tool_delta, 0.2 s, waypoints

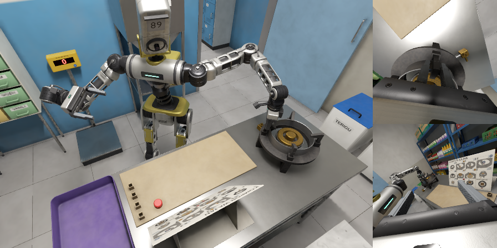R -366 544 647, 97 10 -20, -22 28 -93, 110. L 417 773 751, 3 100 0, 32 -1 95, 26. Base. Camera 946, 0 71 70, 100 1 0

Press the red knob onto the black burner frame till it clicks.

R500500500 L500501479 B500500500
